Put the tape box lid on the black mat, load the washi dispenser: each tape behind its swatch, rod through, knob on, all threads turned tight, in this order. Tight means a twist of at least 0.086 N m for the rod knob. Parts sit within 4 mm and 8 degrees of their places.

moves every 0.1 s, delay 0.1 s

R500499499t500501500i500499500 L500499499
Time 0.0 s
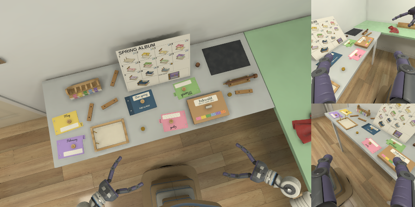C578 R590748233426552543548496588126t500426646i500574647e679742173 L472742221573524563566495425126t500575646i500426647e397743127

R500499501t500512500i500488500 L497497498
R499499504 L491493498
R498500507499501500500t500511499i500489499 L483488497
R497500512499502499500t500507499i500490499 L476484496
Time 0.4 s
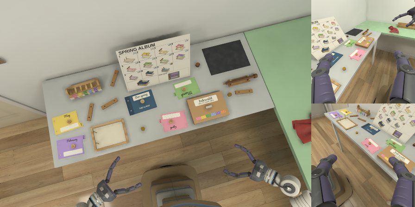C578 R590748235426552542548496588109t500437646i500563647e679742174 L469740221574524563566495425126t500575646i500426647e397743126

R497500515499503499500t500506500i500489500 L476484496
R497500516499503499500t500505500i500488500 L482488497
R496500516499503499500t500506500i500488500 L489492497
R496501517499503499500t500507500i500488500
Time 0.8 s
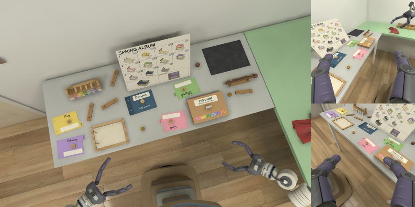C578 R589748242428554544551497586089t500444646i500550647e676744186 L460735220573524563566495425126t500575646i500426647e399742123

R496502520499503498500t500508500i500488500
R496503525498504498500t500508500i500495500e488498527
R495505528497506498500t500508500i500495500e489494523
R495507530497507498500t500508500i500496500e488491519
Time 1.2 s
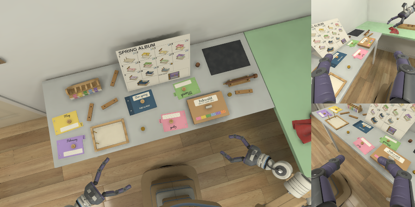C578 R587750252431557546555499583069t500454646i500539647e672744198 L459735220573524563566495425126t500575646i500426647e399742122

R495510532497508498500t500508500e486492519
R495513533497509497500t500502500i500495500e486492519
R495515533497510497500t500511498i500481496e486490517
R496517535496511497500t500504500i500494499e484488517
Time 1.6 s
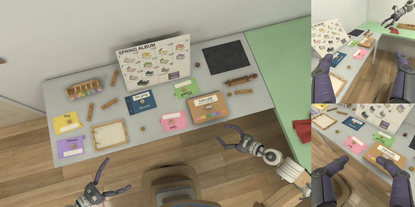C578 R585756267440562550564501576057t500461646i500534647e666741207 L459735220573524563566495425126t500575646i500426647e399742122

R497519536496512497500t500513498i500486497e484490517
R496521537496513497500t500498501i500510502e482491518
R497522536497513497500e479493519
R497522536497514497500
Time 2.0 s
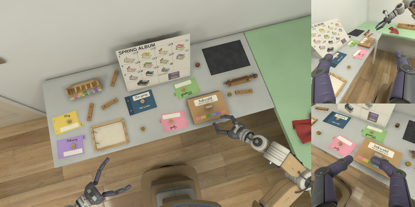C578 R584766284452569554577503564041t500469645i500527646e659736215 L459735220573524563566495425126t500575646i500426647e399742122

R497523535497514498500
R497524534497514498500
R498525530498514497500
R500529525498514497500
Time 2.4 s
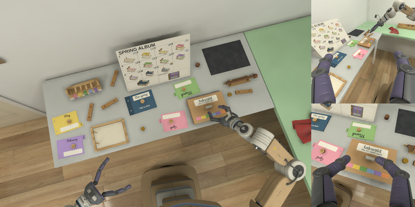C578 R583776299466574559588503547053t500465646i500534647e649736224 L459735220573524563566495425126t500575646i500426647e399742122

R502529516499513498500
R505528507499512498500
R505523501499510499500
R504516498500507499500
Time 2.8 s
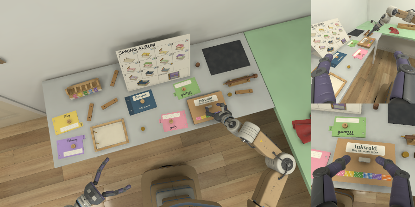C578 R585789306480576561595500530053t500465646i500535647e641739230 L459735220573524563566495425126t500575646i500426647e399742122

R503509497
R502503498500501500500
hold
hold
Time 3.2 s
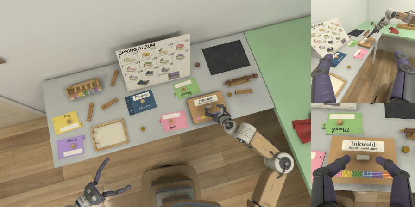C578 R585793305483577562597500526053t500465646i500535647e640741230 L459735220573524563566495425126t500575646i500426647e399742122

L501499499
hold
R501498498 L502498498
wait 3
R501504501
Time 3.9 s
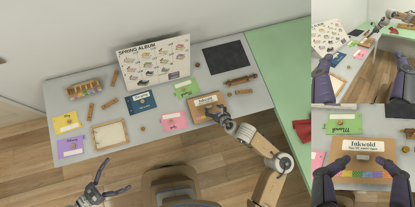C578 R585793305483577562597500526053t500465646i500535647e640741230 L460734220573524563566495425126t500575646i500426647e399742122

R501511503
R500519505
R500524507
R500524507
